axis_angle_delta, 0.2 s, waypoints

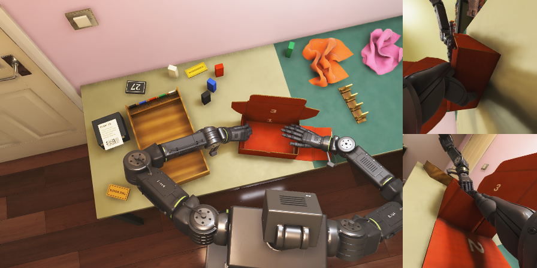R 449 -113 13, 4 57 -82, 29 78 55, 24, tips 45 88 62, 22 121 81, 3 129 86, -14 121 82, -34 103 72. L 478 103 28, 57 -15 -81, 10 99 -11, 14, tips 12 -28 103, 17 -55 105, 3 -53 105, -10 -52 101, -23 -51 92. Base. Camera 0 159 1448, 30 7 -95, 10 -99 -5

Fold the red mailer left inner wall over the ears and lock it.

right position: 0.0 0.0 -0.1; gripper: 2.5; thumb: 0.2 0.0 0.1; index: 0.0 0.0 0.0; ring: 0.0 0.0 0.1; little: 0.0 0.0 0.0
left position: -0.1 0.0 -1.7; rotation: 1.00 0.02 0.08 3.1; gripper: 0.0; thumb: 0.2 -1.2 -0.4; index: 0.0 1.1 -0.3; middle: 0.0 0.5 -0.2; ring: -0.1 0.1 0.0; little: 0.0 0.0 0.0
base: 0.0 0.0 0.0
